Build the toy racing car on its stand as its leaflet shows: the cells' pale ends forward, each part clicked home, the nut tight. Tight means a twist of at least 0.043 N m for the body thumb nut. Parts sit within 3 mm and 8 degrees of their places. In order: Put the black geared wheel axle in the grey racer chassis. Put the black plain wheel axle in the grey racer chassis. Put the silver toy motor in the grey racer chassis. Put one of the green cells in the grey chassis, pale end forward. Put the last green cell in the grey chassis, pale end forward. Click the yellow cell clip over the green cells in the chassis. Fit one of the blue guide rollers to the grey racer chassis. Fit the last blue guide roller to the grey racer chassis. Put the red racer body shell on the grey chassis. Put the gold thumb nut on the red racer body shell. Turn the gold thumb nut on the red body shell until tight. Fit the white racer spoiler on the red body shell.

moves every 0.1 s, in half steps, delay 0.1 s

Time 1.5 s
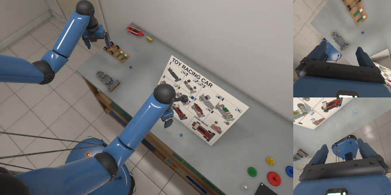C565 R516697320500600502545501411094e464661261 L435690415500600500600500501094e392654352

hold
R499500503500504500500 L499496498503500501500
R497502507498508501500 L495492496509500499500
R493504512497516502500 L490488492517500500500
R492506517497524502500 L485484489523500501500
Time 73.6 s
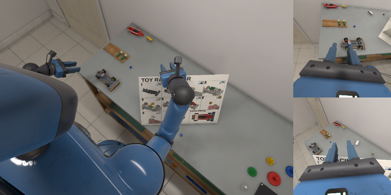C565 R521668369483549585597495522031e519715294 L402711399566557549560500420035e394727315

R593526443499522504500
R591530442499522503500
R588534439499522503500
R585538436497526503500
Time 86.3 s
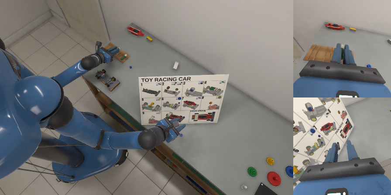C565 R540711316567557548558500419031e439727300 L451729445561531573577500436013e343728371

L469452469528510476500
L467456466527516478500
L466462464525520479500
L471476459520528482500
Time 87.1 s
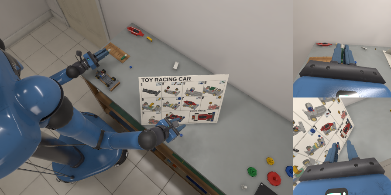C565 R540711316567557548558500419031e439727300 L438715429583489554554501416013e319724358

L484504459503536498500
L488504458503538501500
L495502462503538505500
L499508466504536511500
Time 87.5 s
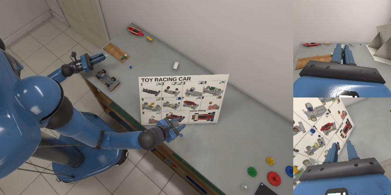C565 R540711316567557548558500419031e439727300 L435716421593486533534502406013e318722351

L504512470503534519500
L506516474503532521500
L507518476502530524500
L507518476503530526500
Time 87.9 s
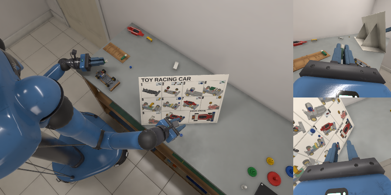C565 R540711316567557548558500419031e439727300 L435719413600498505505507400013e324723350

L505518477503528526500
L505518477502528524500
L505516477502530524500
L505518477503530526500
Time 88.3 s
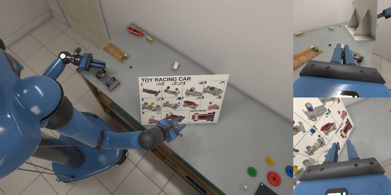C565 R540711316567557548558500419031e439727300 L437723408597517483482507402013e330725356

L506518478501528527500
L504518479500528525500
L504518479502530524500
L504516479503530526500
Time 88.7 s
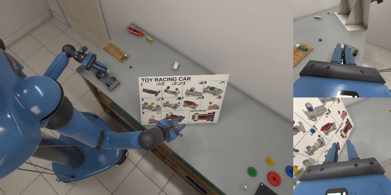C565 R540711316567557548558500419031e439727300 L438727403588533466463503407013e338727365

L505516481503530526500
L505514484503526521500
L504510486501520518500
L501506490502514515500
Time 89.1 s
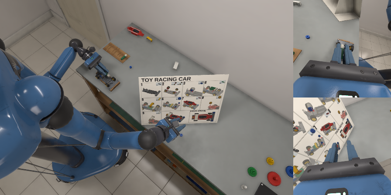C565 R540711316567557548558500419031e439727300 L439731399569550447441495419013e346727375

L501502493502510508500
L500500496502506503500
hold
L500500500
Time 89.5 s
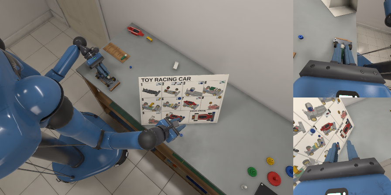C565 R540711316567557548558500419031e439727300 L439732397560556443435492424013e350727378

hold
hold
L500502500
L503510501498500501500
L504518500
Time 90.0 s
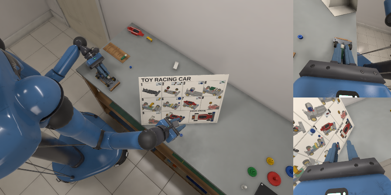C565 R540711316567557548558500419031e439727300 L439732397560556443435492424013e350727378

L504516500
L500514500
L499512498
L499510498
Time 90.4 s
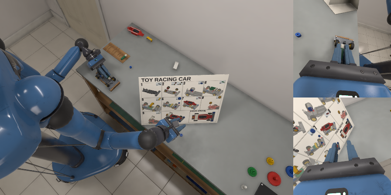C565 R540711316567557548558500419031e439727300 L440736397560556442435491424013e350727378

L500512500
L500516500
L500514500501500502500
L500510500
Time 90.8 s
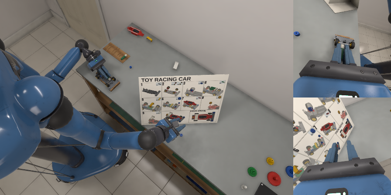C565 R540711316567557548558500419031e439727300 L440738397560555442435491424013e349727377

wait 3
L500502500
L500496500
hold
L500496500
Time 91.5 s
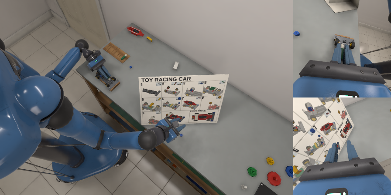C565 R540711316567557548558500419031e439727300 L440738397560556442435491424013e349727377

hold
hold
hold
hold
hold
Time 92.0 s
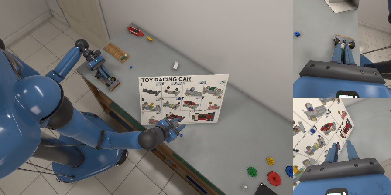C565 R540711316567557548558500419031e439727300 L440737397560556442435491424013e349727378

L500502500500500500514
L500504500500500500505
hold
hold
hold
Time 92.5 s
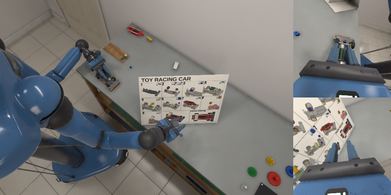C565 R540711316567557548558500419031e439727300 L440738397560556442435491424027e349727378

hold
hold
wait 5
R505498502503500496500 L500484500500500500510
R511496503506498490500 L500470500
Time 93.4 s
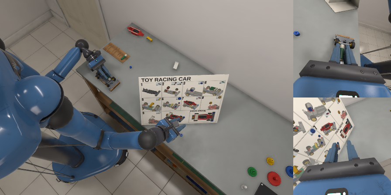C565 R540711316567557548558500419031e439727300 L440738397560556442435491424018e349727377

R519496505511496483500 L501470502501494493500
R524496507513496479500 L501476502499486487500
R519496505510498485500 L499478503498480480500
R514494504508500489500 L501476506500476475500
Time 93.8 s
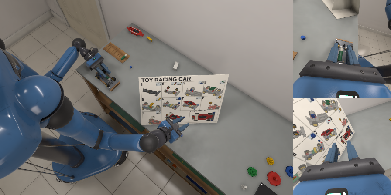C565 R544710317572546553560499420031e437727300 L440732397565553445439494421028e348727376

R520492507513500482500 L502476508499474473500
R531492510517498472500 L502476508497474474500
R532490512519498469500 L502476508497474474500
R529490511521500468500 L502478508497474474500
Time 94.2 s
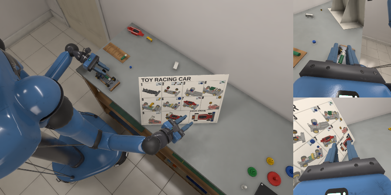C565 R549708319576530557560498420031e435727300 L440727399583538459454503411028e339727367

R525488511522502470500 L503480510496474472500
R521486513522502470500 L503482510496474472500
R515482515522504470500 L501482511497472474500
R510480515523506471500 L502480512497472474500
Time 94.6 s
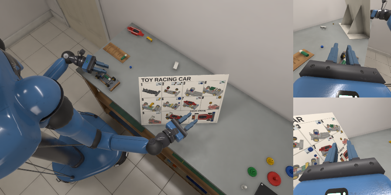C565 R556705322581498559559496419031e432727301 L441722401596517478477508403028e330726359

R507476517521508472500 L502478512497474474500
R504472516522512474500 L501478513497474474500
R500468516521518477500 L502478515496472477500
R495466516519524480500 L503478519497470479500
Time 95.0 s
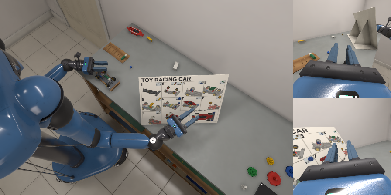C565 R557700325582473550552499414031e430727302 L441717404600498498498508400028e323724354

R486460519515530490500 L507480521497468481500
R478456522510532497500 L510486522495466487500
R476462518506526503500 L508494518496472493500
R482472512503518505500 L508500514496480497500
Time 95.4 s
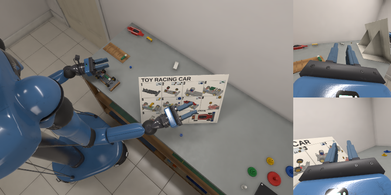C565 R554692330589464528532505405031e424728302 L443714408597487522523504403028e317723356

R489482504 L509500511497482499500
L509502511498484501500
R502498499500500500500 L507500508498488501500
R500498500
